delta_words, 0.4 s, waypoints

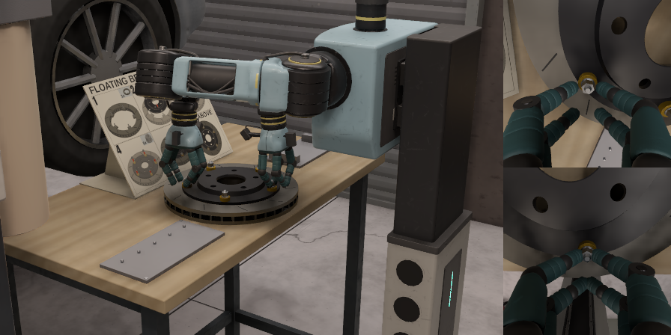R 64 633 1626, 9 99 -6, 52 0 86, 6, tips 19 -11 130, 19 11 130, -19 5 128, -19 -5 128. L -163 632 1640, -4 99 -9, 93 0 -37, 19, tips 18 17 131, 19 -18 131, -19 -17 131, -19 17 131. Base. Camera 1546, 0 35 94, 100 0 0

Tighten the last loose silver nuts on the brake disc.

R left 14 near 8 cw 56 close 6t500524485i500463473m500472480r500528480 L right 7 near 2 ccw 23 close 1t500500500i500500500m500500500r500499499 B500500500
